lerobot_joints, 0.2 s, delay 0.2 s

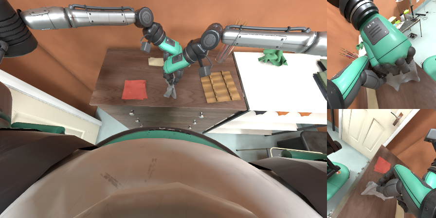R joints 87 41 -101 112 96 -46 -27, 370 -1 317, 1 -4 -100, -3 100 -4, 0, tips 15 35 126, 21 50 125, 4 50 127, -13 48 122, -28 49 109. L joints 88 35 -102 92 114 -45 -45, 454 2 315, -1 -4 -100, -3 100 -4, 0, tips 14 -35 125, 21 -50 125, 3 -51 125, -13 -47 122, -28 -49 109. Torso joints 355. Base. Head 6 66. Camera 72 6 720, 38 4 -92, 10 -99 0
{"right_j1.pos": 87.1, "right_j2.pos": 41.3, "right_j3.pos": -100.7, "right_j4.pos": 111.7, "right_j5.pos": 96.5, "right_j6.pos": -46.4, "right_j7.pos": -27.5, "right_grip.pos": 0, "right_thumb_x.pos": 14.6, "right_thumb_y.pos": 34.7, "right_thumb_z.pos": 125.8, "right_index_x.pos": 20.9, "right_index_y.pos": 49.8, "right_index_z.pos": 125.5, "right_middle_x.pos": 3.9, "right_middle_y.pos": 49.5, "right_middle_z.pos": 126.6, "right_ring_x.pos": -13.1, "right_ring_y.pos": 48.5, "right_ring_z.pos": 122.1, "right_little_x.pos": -28.0, "right_little_y.pos": 49.4, "right_little_z.pos": 109.1, "left_j1.pos": 87.6, "left_j2.pos": 35.5, "left_j3.pos": -101.6, "left_j4.pos": 92.2, "left_j5.pos": 113.8, "left_j6.pos": -44.8, "left_j7.pos": -44.9, "left_grip.pos": 0, "left_thumb_x.pos": 14.1, "left_thumb_y.pos": -35.0, "left_thumb_z.pos": 124.6, "left_index_x.pos": 21.3, "left_index_y.pos": -49.8, "left_index_z.pos": 125.3, "left_middle_x.pos": 3.4, "left_middle_y.pos": -50.7, "left_middle_z.pos": 125.1, "left_ring_x.pos": -12.6, "left_ring_y.pos": -46.9, "left_ring_z.pos": 121.9, "left_little_x.pos": -27.7, "left_little_y.pos": -48.5, "left_little_z.pos": 108.7, "t1.pos": 355.1, "forward.pos": 0.0, "left.pos": 0.0, "turn_left.pos": 0.0, "pan.pos": 5.8, "tilt.pos": 65.8}

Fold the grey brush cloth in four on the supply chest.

{"right_j1.pos": 87.5, "right_j2.pos": 41.2, "right_j3.pos": -100.4, "right_j4.pos": 112.2, "right_j5.pos": 96.2, "right_j6.pos": -46.7, "right_j7.pos": -26.2, "right_grip.pos": 0, "right_thumb_x.pos": 15.8, "right_thumb_y.pos": 50.7, "right_thumb_z.pos": 121.1, "right_index_x.pos": 20.1, "right_index_y.pos": 41.7, "right_index_z.pos": 122.8, "right_middle_x.pos": 4.6, "right_middle_y.pos": 43.7, "right_middle_z.pos": 124.5, "right_ring_x.pos": -12.8, "right_ring_y.pos": 48.0, "right_ring_z.pos": 122.0, "right_little_x.pos": -27.8, "right_little_y.pos": 50.0, "right_little_z.pos": 109.1, "left_j1.pos": 87.7, "left_j2.pos": 36.1, "left_j3.pos": -101.1, "left_j4.pos": 92.7, "left_j5.pos": 114.2, "left_j6.pos": -45.4, "left_j7.pos": -45.4, "left_grip.pos": 0, "left_thumb_x.pos": 16.1, "left_thumb_y.pos": -48.3, "left_thumb_z.pos": 120.6, "left_index_x.pos": 20.6, "left_index_y.pos": -44.5, "left_index_z.pos": 123.0, "left_middle_x.pos": 3.8, "left_middle_y.pos": -47.6, "left_middle_z.pos": 123.5, "left_ring_x.pos": -12.6, "left_ring_y.pos": -46.8, "left_ring_z.pos": 121.9, "left_little_x.pos": -27.5, "left_little_y.pos": -48.4, "left_little_z.pos": 108.7, "t1.pos": 355.0, "forward.pos": 0.0, "left.pos": 0.1, "turn_left.pos": 0.0, "pan.pos": 5.7, "tilt.pos": 65.8}
